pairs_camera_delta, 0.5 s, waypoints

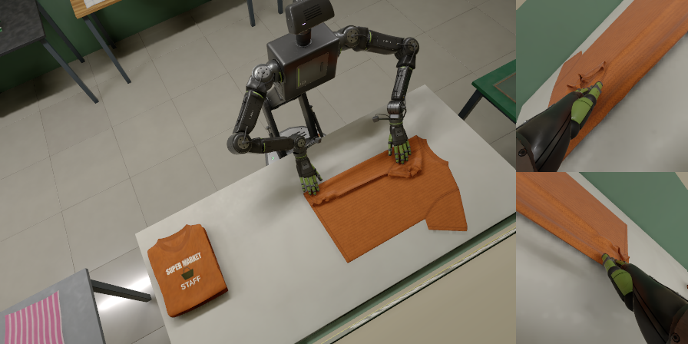R 255 24 1623, 11 44 89, 34 82 -45, 28, tips 55 104 74, 26 142 99, 4 152 103, -18 145 97, -40 122 85. L 685 -125 1642, 10 46 88, -22 -85 47, 27, tips 56 -104 74, 27 -141 100, 4 -151 104, -18 -145 97, -39 -123 85. Base. Camera 1479, -12 -45 -89

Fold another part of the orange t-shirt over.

R: position x=+7 y=+17 z=-10 rotation rx=+0.0 ry=+0.0 rz=-0.1 grip=+1 thumb thumb_x=+0 thumb_y=+0 thumb_z=+0 index index_x=+0 index_y=+3 index_z=-4 middle middle_x=+0 middle_y=+1 middle_z=-2 ring ring_x=+0 ring_y=+0 ring_z=+0 | L: position x=+10 y=+27 z=-16 rotation rx=+0.1 ry=+0.0 rz=+0.0 grip=+2 thumb thumb_x=+0 thumb_y=+0 thumb_z=+0 index index_x=+0 index_y=-3 index_z=-4 middle middle_x=+0 middle_y=-3 middle_z=-2 ring ring_x=+0 ring_y=+0 ring_z=+0 little little_x=+0 little_y=+0 little_z=+0 | base forward=+0 left=+0 turn_left=+0.0
